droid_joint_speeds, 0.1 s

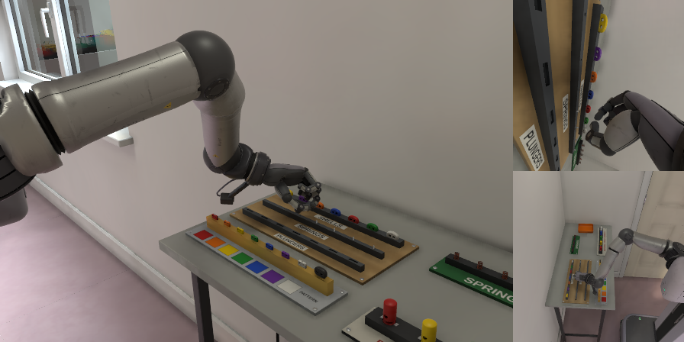R joints 106 9 38 88 49 76 -106, 593 -131 833, 15 -78 -61, 99 13 8, 0, tips 15 31 91, 15 48 92, 6 37 62, -8 34 55. Torso joints 717. Base. Camera 8 -771 1265, 54 75 -38, 80 -60 -5

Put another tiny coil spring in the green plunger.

[-0.05, -0.01, 0.00, -0.07, -0.02, -0.02, -0.02, 1.00, 0.000, 0.000, 0.000, 0.000, 0.000, 0.000, 0.000, 0.000, 0.000, 0.000, 0.000, 0.000, 0.000, 0.000, 0.000, 0.00]
